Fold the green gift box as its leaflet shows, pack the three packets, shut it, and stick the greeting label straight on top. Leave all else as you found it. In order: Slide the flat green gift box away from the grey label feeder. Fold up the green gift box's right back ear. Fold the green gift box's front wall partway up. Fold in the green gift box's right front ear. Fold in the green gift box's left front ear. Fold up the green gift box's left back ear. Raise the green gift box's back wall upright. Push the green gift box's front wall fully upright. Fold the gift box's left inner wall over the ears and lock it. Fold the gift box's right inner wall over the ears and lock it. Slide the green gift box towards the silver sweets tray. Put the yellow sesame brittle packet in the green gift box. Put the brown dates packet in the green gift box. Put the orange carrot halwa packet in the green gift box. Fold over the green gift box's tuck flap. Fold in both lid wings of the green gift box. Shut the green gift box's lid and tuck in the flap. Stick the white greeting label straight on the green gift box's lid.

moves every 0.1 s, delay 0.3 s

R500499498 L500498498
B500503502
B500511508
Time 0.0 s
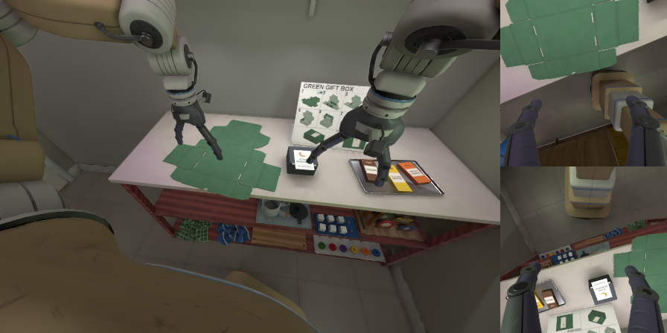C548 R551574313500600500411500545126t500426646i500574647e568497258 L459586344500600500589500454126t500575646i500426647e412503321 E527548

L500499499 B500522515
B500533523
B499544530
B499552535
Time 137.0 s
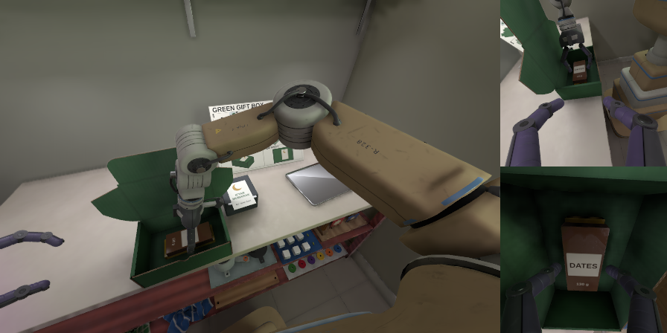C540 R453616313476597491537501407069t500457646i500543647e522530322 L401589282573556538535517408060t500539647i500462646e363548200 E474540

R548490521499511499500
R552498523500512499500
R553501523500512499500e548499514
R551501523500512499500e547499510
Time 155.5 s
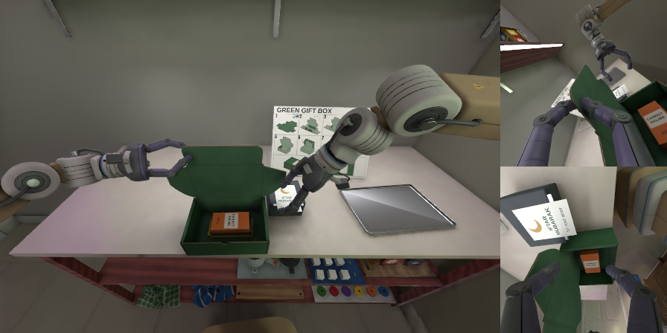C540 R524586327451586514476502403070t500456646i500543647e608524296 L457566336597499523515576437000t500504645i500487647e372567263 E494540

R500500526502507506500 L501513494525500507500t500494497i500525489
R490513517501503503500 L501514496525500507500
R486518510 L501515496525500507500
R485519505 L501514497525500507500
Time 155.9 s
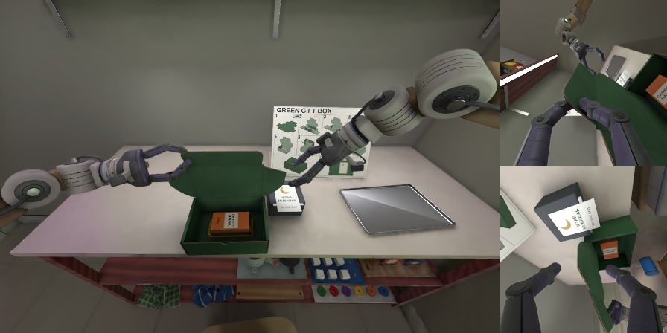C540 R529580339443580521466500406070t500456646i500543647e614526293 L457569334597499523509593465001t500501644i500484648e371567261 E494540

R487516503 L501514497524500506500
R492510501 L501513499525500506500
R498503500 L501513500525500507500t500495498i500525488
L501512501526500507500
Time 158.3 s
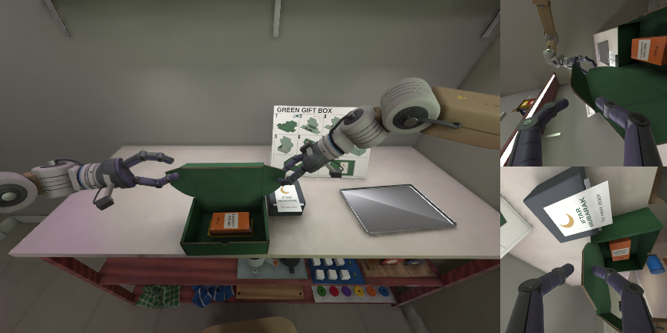C540 R522589343442579522464500407030t500475645i500522646e609531298 L445571329598508519488597520040t500527646i500471646e365558255 E494540

L476499498519510520500
L478499499519510521500
L486499501518509520500
L493499504518509520500
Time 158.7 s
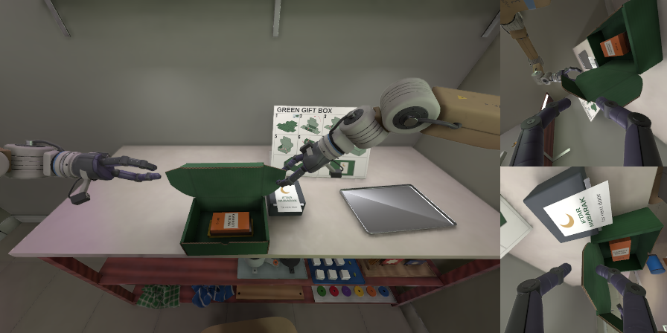C540 R522589343443579522464500407037t500473646i500527647e609531298 L434573329595530511468582547038t500527646i500473647e365545259 E494540

L499500507518509520500
L502500508518509521500
L503500508518509520500
L504500507518509520500
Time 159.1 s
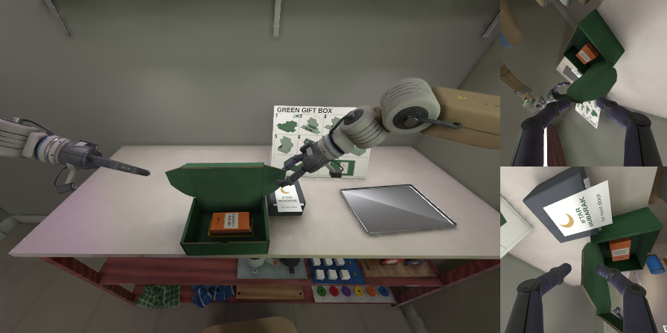C540 R522589343443579522464500407037t500473646i500527647e609531298 L429573330586550511457559568038t500527646i500473647e367535261 E494540

L503500507518508520500
L504501507517508519500e509481503
L509507508514507515500
L513515509510505511500
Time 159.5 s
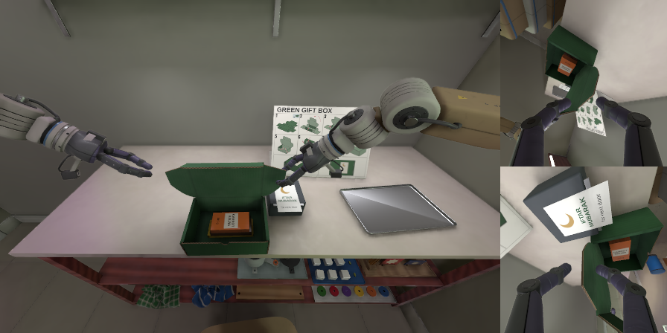C540 R522589343442579522464500407037t500473646i500527647e609531298 L429575335567572518454522586038t500527646i500473647e372524264 E494540

L516521508506503506500
L517522507
L517522505
L515519504500499500500
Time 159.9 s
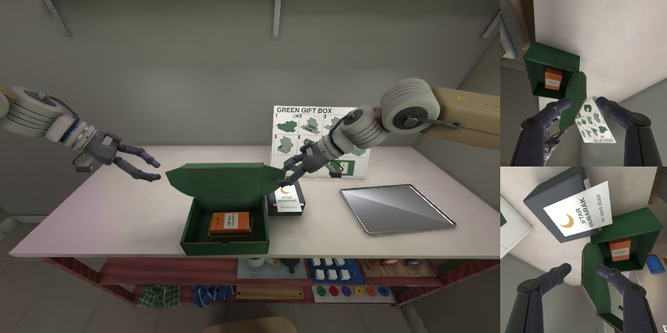C540 R522589343442579522464500407037t500473646i500527647e609531298 L433580338557579524459501591038t500527646i500473647e374521266 E494540

L509511502
hold
hold
hold
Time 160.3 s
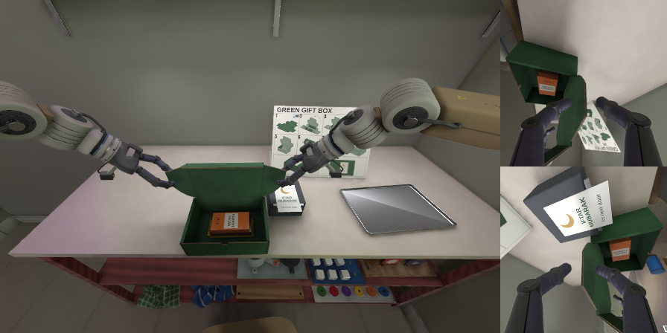C540 R522589343442579522464500407037t500473646i500527647e609531297 L439589341556579524460500591038t500527646i500473647e377525271 E494540

hold
hold
R499499499 L499498499
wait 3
Rt500505500i500495500 Lt500496500i500505500
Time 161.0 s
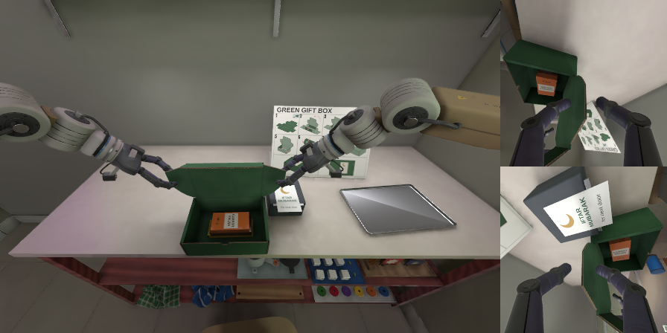C540 R522589343442579522464500407037t500473646i500527647e608531298 L439589341556579525459500591038t500527646i500473647e377525271 E494540

hold
Rt500505500i500495500 Lt500496500i500505500
Rt500505500i500495500 Lt500496500i500505500
Rt500505500i500495500 Lt500496500i500505500
Rt500505500i500495500 Lt500496500i500505500
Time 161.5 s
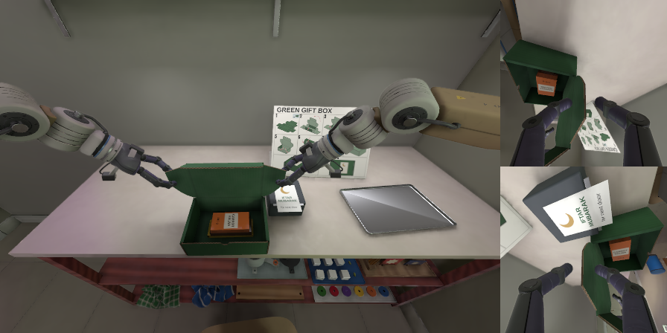C540 R522589343442579522464500407030t500477646i500523647e608531298 L439589341556579525459500591031t500524646i500476647e377525271 E494540

Rt500505500i500495500 Lt500496500i500505500
Rt500505500i500495500 Lt500496500i500505500
Rt500505500i500495500 Lt500496501i500505500
Rt500505500i500495500 Lt500496501i500505500
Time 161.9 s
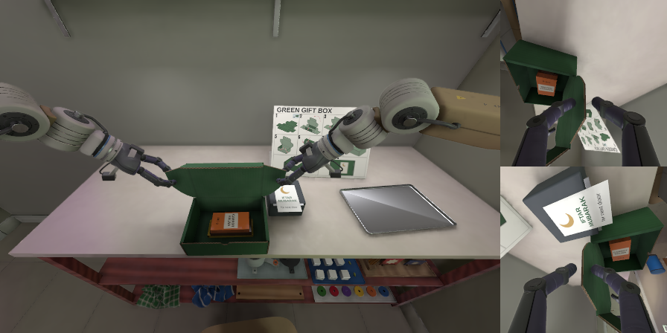C540 R522589343442579522464500407019t500483646i500518647e608531298 L439589341556579525459500591021t500520646i500482647e377525271 E494540

Rt500505500i500495500 Lt500495500i500505500
Rt500505500i500495500 Lt500494500i500506500
Rt500505500i500495500 Lt500494500i500506500
Rt500505500i500494500 Lt500495500i500506500
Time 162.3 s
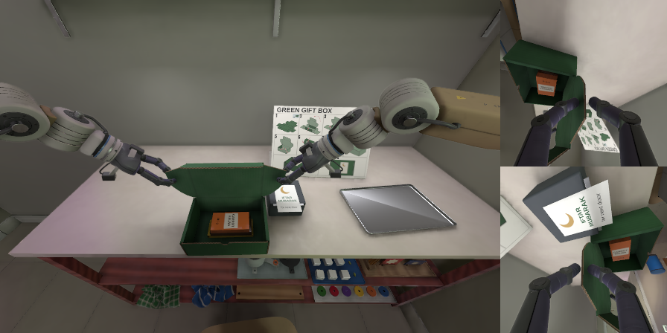C540 R522589343442579522464500407009t500488646i500513647e608531298 L439589341556579525459500591012t500515646i500486647e377525271 E494540

Rt500508496i500488494 Lt500494500i500501500
Rt500516491i500476486 Lt500491495i500514493
Rt500522486i500467478 Lt500483491i500526485
Lt500478486i500535477
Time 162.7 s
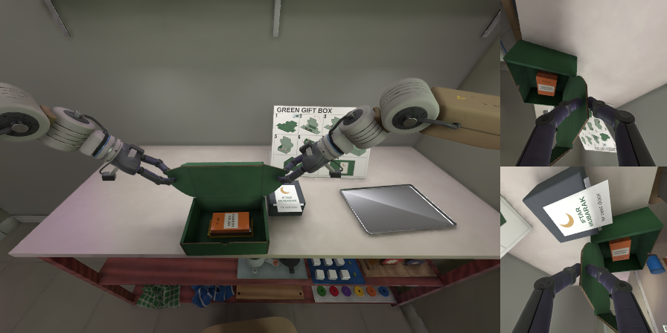C540 R522589343442579522464500407001t500492647i500510648e608531298 L439589341556579525459500591002t500510647i500491648e377525271 E494540

R500498498500502500500t500522487i500468480 L501499498500499500500t500479487
R499500493500508499500 L502500494501495501500t500479487
R497501488500513498500 L503501489501490501500i500533479
R497502487500514499500 L503501488500488501500
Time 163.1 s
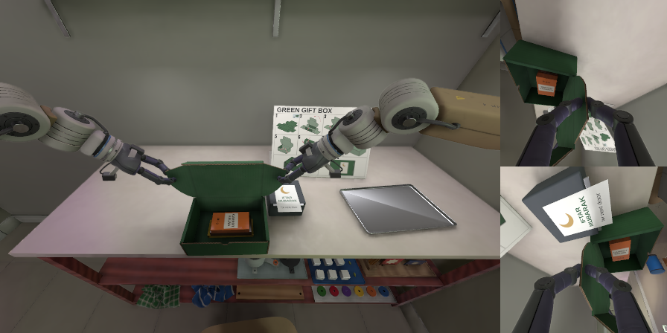C540 R522589343442579522464500407000t500494645i500508646e608531298 L439589341556579525459500591000t500507646i500493646e377525271 E494540

R497501490500512499500 L503501491499489500500
R497501493499511499500 L503501494499489500500
R497501494499511499500 L503501494499489501500
R496501492498514500500e486491506 L504501491498486501500
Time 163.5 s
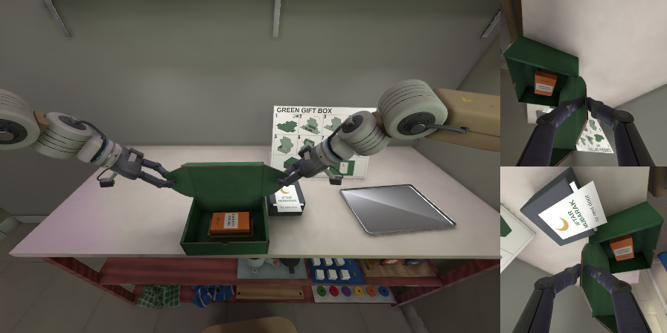C540 R521589340448580531449500414000t500494645i500508646e608530298 L440589338551580532448499585000t500507645i500493646e374526268 E494540

R494501489498517500500 L505501489498482501500
R493501488497518500500 L506501489498481500500
R493501489497518500500 L507501489497481499500e507493505
R492501490497519501500 L508501489496481499500e509490507
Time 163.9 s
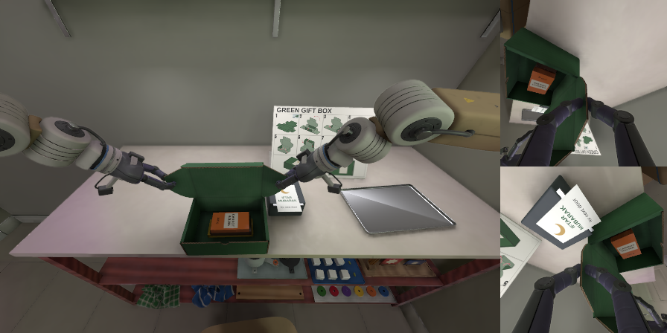C540 R520590337455581538434499425000t500494645i500508646e603526300 L440589336544581539433500574000t500507645i500493646e373526267 E494540

R492501490497519501500 L508501490496481499500e511490509
R491501491496518502500e469483505 L509501491497482498500e513491511
R491501492496517503500e470481502 L509501492497482497500
R490501492497516503500e470482501 L510501492496483496500
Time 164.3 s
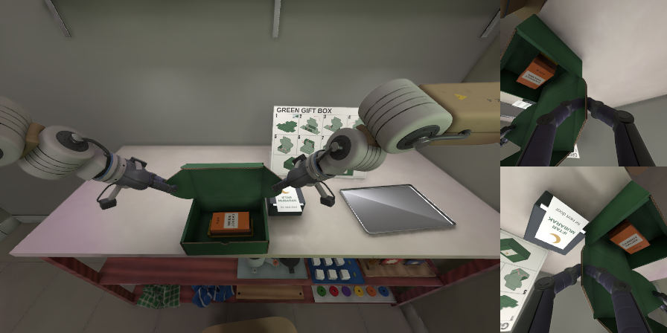C540 R518590334465582546417496444000t500494645i500508646e592521304 L443590332533582547416503554000t500507645i500493646e376522269 E494540

R490501493497516504500e471485500 L510501492496484496500
R490501493497516505500e475486499 L510501493496484496500
R491501494497515505500e476489498 L510501494497484495500
R490501495497515506500e478489497 L511501495497485494500
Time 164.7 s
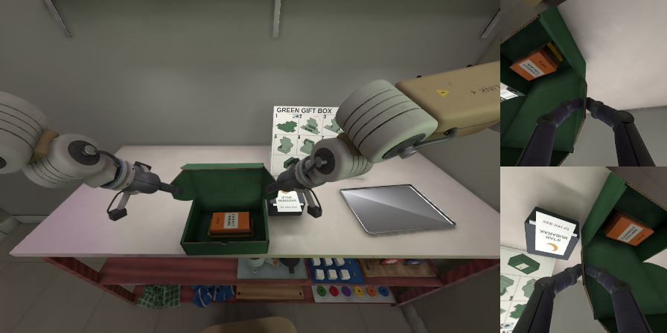C540 R516590331473583549408492463000t500494645i500508646e584515304 L445590330526582550406509534000t500507645i500493646e380519272 E494540

R490500495497515507500e479489496 L512500495498485493500
R490500496498514507500e482493498 L512500496498486493500
R490500497498513507500e483497499 L512500497498486492500
R491501498499512508500 L511500498499487492500
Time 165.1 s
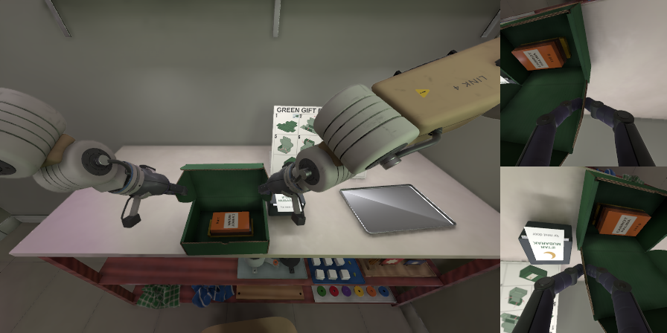C540 R511590329478583552403482487000t500495645i500508646e572507302 L450590327520583552402518510000t500506645i500493646e387516277 E494540

R492501498500511508500 L510501498500489493500
R493502496500509505500t500519489i500467479 L509502496501491495500
R495503494501505502500e483497497 L506503494502495497500t500481490i500534478
R498506491503498501500e490498498 L503506491503502499500
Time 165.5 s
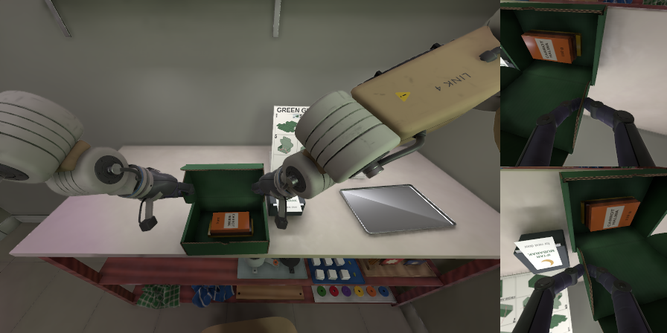C540 R508590328479581554404472505000t500495644i500508646e566507302 L454590327519581555405528491000t500506644i500493646e392515279 E494540

R500509489505491501500 L501509489504509500500
R501511488506486500500 L500511488505514500500
R502511489506484500500 L500512489506516500500
R502511490505484500500 L499512490506516500500
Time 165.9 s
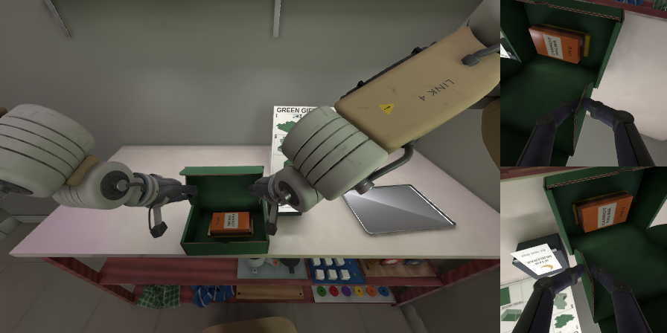C540 R506592325478579557405468507000t500495644i500508646e561506301 L456592324520579558406532489000t500506644i500493646e392517280 E494540

R503511491505484500500 L499512491505517501500
R504512491506482500500 L498512491505518501500
R504512492506482500500 L498512492506518500500
R505512493506483500500 L497513493507517500500
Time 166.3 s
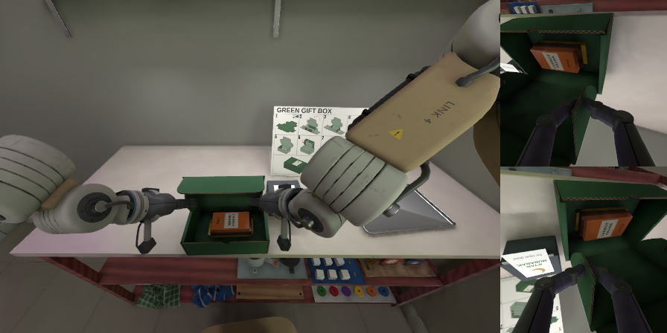C540 R506597322465574557406469484000t500496644i500508646e566512304 L455596320533574559406532512000t500505644i500492647e380528275 E494540

R505513493506484500500 L497513494507516500500
R504514493506485501500t500517491i500466478 L497515494506515500500
R504514494506487501500 L498515495505513500500t500483491i500535476
R503509496504492501500 L499510496504509500500
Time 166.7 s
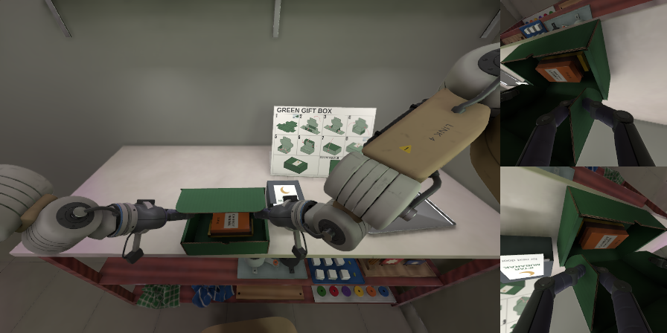C540 R508602319452570554413471460000t500496644i500509647e582525308 L454601317546569556411529536000t500505644i500492647e369541265 E494540

R501503498i500465476
hold
hold
hold
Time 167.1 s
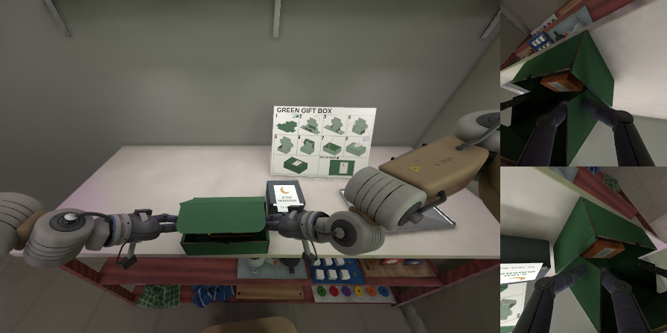C540 R509606317445566551419474447000t500496643i500510647e595540307 L453606316553566554417526550000t500504644i500491648e365546258 E494540

Rt500512494i500471483 Lt500484492i500536475
Rt500504498i500489495
Rt500499500i500501500
Rt500497500i500503500
Rt500495500i500505499
R500499499500499500500t500480502i500516499
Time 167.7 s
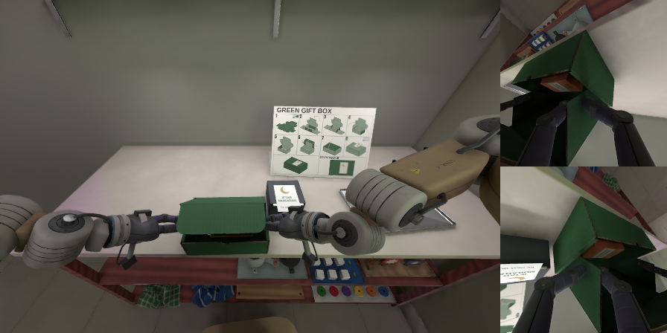C540 R509606317444565551420474447000t500496643i500511648e595540307 L453606316553565554417526550000t500504644i500491648e365546258 E494540

Rt500466501i500525498 Li500537474
Rt500466500i500520499
R501498499t500483500
Rt500499501i500503500 Lt500485493
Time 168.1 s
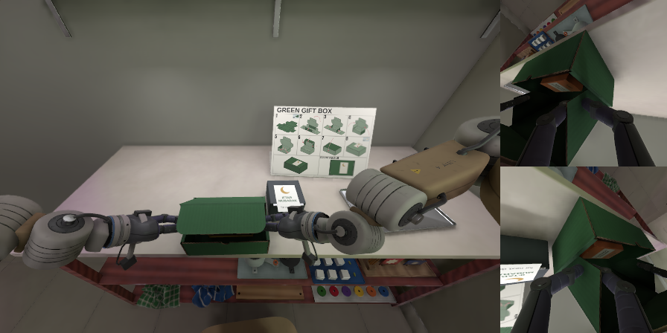C540 R509607317444566551420474446019t500484645i500520647e596541306 L453606315553565554417526550000t500504644i500491648e365546258 E494540

hold
Rt500504501
R501499498499500500500
R503499493494497501500
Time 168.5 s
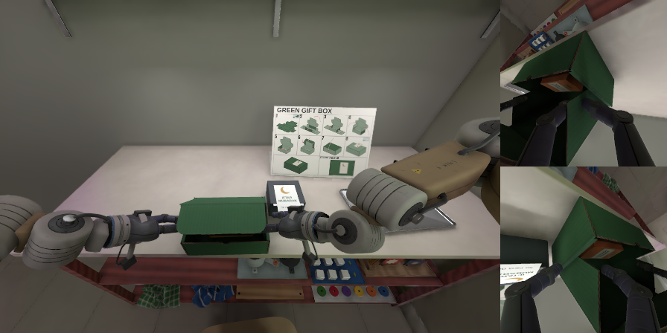C540 R509606317444566550420473446057t500462645i500535646e596541306 L453606315553565554417526550000t500505644i500491648e365546258 E494540

R507498487487494502500
R514495483481494504500 Li500538473
R520492483477495505500
R528486488476500506500e542489468
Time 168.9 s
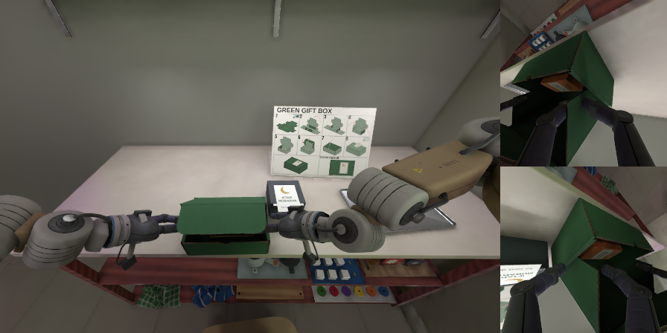C540 R509607316443567548421472446054t500464646i500535647e598541305 L453606315553565554417526550000t500505644i500491647e365546258 E494540

R532480494476506506500
R524477498477511503500
R513476501477514499500
R503478503479516496500
